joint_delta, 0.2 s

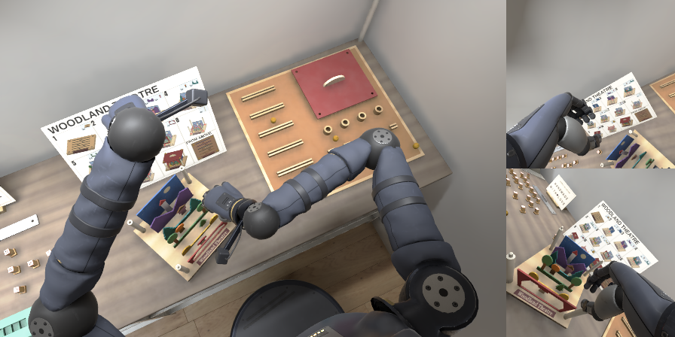R joints 72 30 -83 124 36 -85 74, 468 -15 181, 7 2 -100, 95 31 7, 18, tips 15 30 125, 24 63 125, 7 64 125, -10 40 66, -22 39 59. L joints 98 13 -62 79 58 -103 55, 610 26 446, 0 0 -100, -100 0 0, 30, tips 15 -24 124, 21 -69 126, 4 -69 125, -12 -70 122, -27 -72 109. Torso joints 785. Base. Camera 249 27 1083, 28 -19 -94, -56 -83 0

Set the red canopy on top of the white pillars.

R495583501508504547478501t500500500i500500500m500500500r500500500l501499500 L499501500502500500501499t500500500i500500500m500500500r500500500l500500500 T501 B500500500
